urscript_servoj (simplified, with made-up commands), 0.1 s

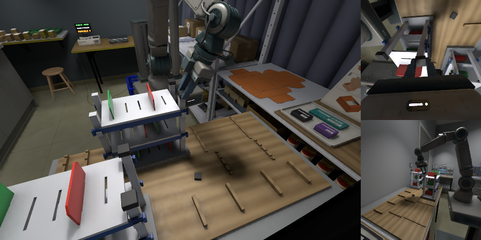R joints 14 12 20 105 -25 81 -71, 454 -58 1149, -22 -37 -90, 97 -13 -19, 26. Torso joints 557. Base. Camera 881 -273 1420, -70 33 -63, 44 90 -1
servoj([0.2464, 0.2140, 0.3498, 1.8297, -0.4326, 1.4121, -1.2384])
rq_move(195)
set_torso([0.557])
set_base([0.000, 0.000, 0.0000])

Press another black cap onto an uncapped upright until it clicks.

servoj([0.2514, 0.2063, 0.3475, 1.8426, -0.4317, 1.4043, -1.2426])
rq_move(255)
